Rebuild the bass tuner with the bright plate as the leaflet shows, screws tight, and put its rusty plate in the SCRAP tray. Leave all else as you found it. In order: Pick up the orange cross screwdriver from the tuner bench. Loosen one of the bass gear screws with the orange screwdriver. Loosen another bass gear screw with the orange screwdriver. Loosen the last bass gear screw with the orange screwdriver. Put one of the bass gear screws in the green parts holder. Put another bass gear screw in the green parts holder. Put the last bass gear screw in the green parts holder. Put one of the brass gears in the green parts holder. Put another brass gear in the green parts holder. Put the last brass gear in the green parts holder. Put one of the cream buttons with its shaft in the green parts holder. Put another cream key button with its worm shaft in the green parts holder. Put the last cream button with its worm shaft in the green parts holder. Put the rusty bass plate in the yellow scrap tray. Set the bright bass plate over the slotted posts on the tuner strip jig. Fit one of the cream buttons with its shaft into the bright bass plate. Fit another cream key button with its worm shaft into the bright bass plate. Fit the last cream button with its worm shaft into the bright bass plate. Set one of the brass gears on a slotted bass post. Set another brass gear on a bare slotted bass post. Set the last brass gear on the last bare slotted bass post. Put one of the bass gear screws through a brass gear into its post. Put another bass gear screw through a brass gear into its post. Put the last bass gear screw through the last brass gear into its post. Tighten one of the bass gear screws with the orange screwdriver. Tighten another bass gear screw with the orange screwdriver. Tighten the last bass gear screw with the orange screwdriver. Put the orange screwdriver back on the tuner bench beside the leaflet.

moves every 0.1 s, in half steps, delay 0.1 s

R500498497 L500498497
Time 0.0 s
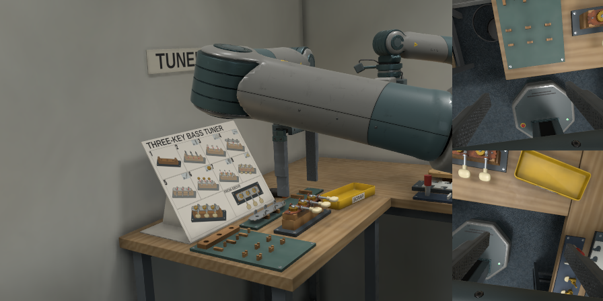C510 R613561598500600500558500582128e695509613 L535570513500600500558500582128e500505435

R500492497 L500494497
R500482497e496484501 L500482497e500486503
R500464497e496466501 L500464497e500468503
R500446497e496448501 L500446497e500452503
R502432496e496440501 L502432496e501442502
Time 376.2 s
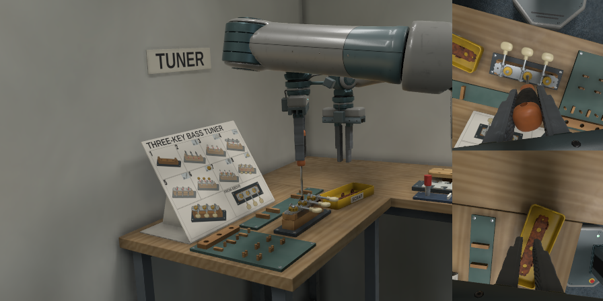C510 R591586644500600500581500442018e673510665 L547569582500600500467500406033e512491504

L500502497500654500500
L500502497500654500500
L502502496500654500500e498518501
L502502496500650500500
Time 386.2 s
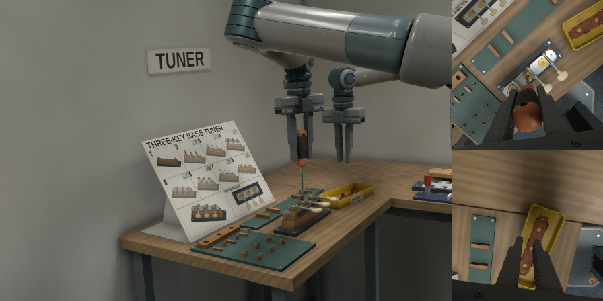C510 R591586644500600500581500442018e673510665 L547569582500600500597500526033e515480505

L498502497501658502500e493530500
L498502497501658502500
L499502498501656502500
L499502498501656502500e496524501
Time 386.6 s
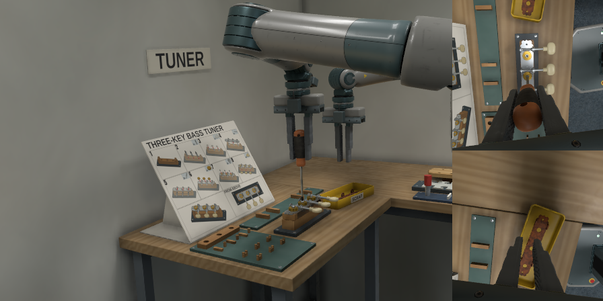C510 R591586644500600500581500442018e673510665 L547569582500600500582500443033e514484505

L499502498501656502500
L499502498501658502500
L499502498501658502500e497526502
L500502500500658500500
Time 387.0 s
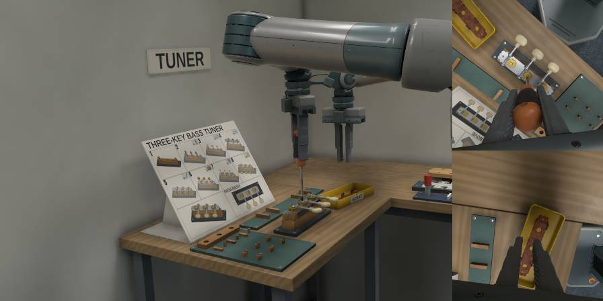C510 R591586644500600500581500442018e673510665 L547569582500600500510500400033e513488505

L500502500500656500500e499524506
L502502499501654502500
L500502497503654500500e497518500
L502502496503654500500
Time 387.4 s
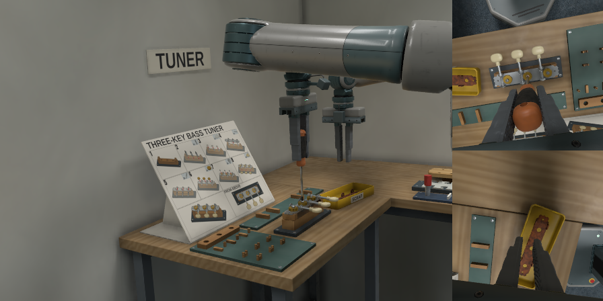C510 R591586644500600500581500442018e673510665 L547569582500600500431500427033e512491505

L500502497502656499500
L502502499500652500500e500518503
L500496497500616500500
L502490496500564500500
